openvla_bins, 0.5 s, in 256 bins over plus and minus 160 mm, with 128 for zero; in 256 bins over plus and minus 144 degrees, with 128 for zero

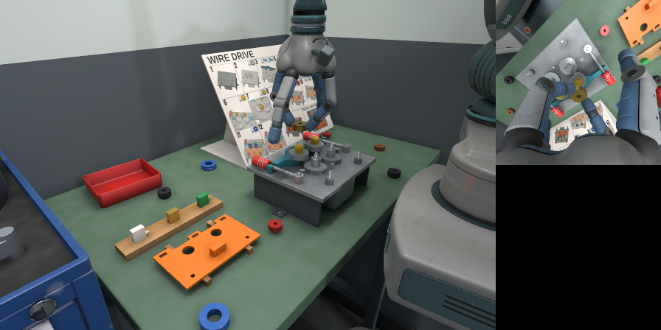R 104 -87 604, 1 89 46, -80 -27 54, 23, tips 0 -20 157, 97 0 156, 0 22 157, -97 0 155. Base. Camera 364, -1 -89 -45

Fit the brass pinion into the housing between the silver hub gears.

173 170 129 128 132 130 14 128 128 128 128 128 128 128 128 128 128 128 128 128 128 128
